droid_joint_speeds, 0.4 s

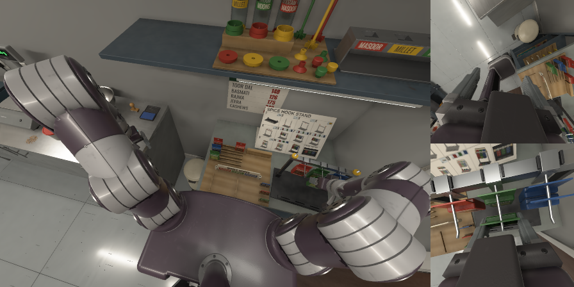R joints 47 7 81 73 96 19 -135, 369 -417 232, 47 -4 -88, -9 -100 0, 62. L joints 50 4 28 115 0 33 -1, 253 422 392, 0 1 -100, 76 -65 0, 94. Torso joints 972. Base. Camera 8 16 983, 52 13 -85, 24 -97 0

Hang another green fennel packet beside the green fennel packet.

[-0.10, 0.18, -0.12, -0.10, -0.03, -0.04, 0.13, 0.39, 0.00, 0.00, 0.00, 0.00, 0.00, 0.00, 0.00, 0.00, 0.000, 0.000, 0.000, 0.000]
